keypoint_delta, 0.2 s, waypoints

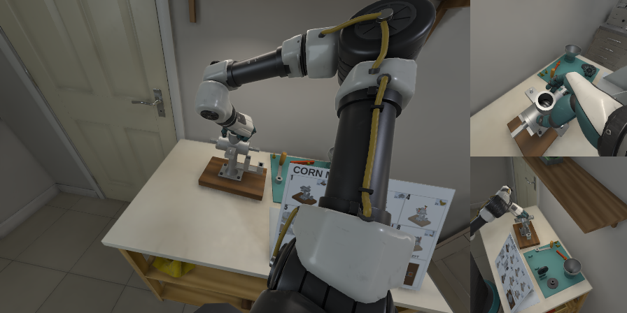R 28 313 528, -14 87 48, 96 1 26, 65, tips 15 7 125, 24 86 126, 7 87 126, -10 40 65, -22 39 58. Base. Head -52 34. Camera 549, 5 62 78, 100 -8 0

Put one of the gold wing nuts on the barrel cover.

R500492498504500501496500498t500500500i500500500m500501500r500500501l500500501 B500500500
